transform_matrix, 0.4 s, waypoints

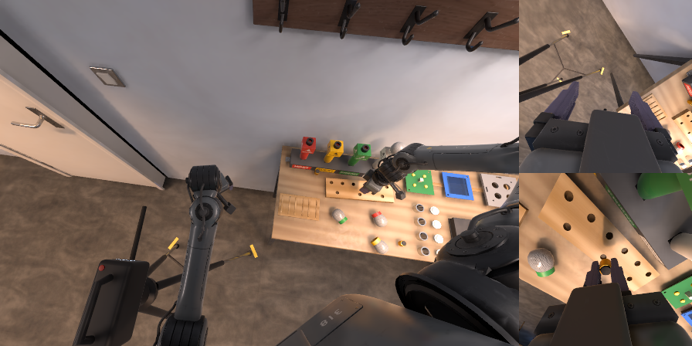R 204 -556 83, 0 0 -100, 30 -95 0, 21. L 461 -11 241, 12 0 -99, 0 -100 0, 94. Base. Camera 207 -29 967, 31 -19 -93, -53 -85 0
right matrix: 0.954 0.299 0.004 0.204 0.299 -0.954 -0.003 -0.556 0.003 0.004 -1.000 0.083; gripper: 0.021
left matrix: 0.993 -0.001 0.121 0.461 -0.001 -1.000 -0.001 -0.011 0.121 0.001 -0.993 0.241; gripper: 0.094
base: 0.000 0.000 0.000

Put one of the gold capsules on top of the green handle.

right matrix: 0.954 0.299 0.002 0.277 0.299 -0.954 -0.001 -0.581 0.002 0.001 -1.000 0.218; gripper: 0.015
left matrix: 0.993 -0.001 0.121 0.462 -0.001 -1.000 -0.001 -0.012 0.121 0.001 -0.993 0.241
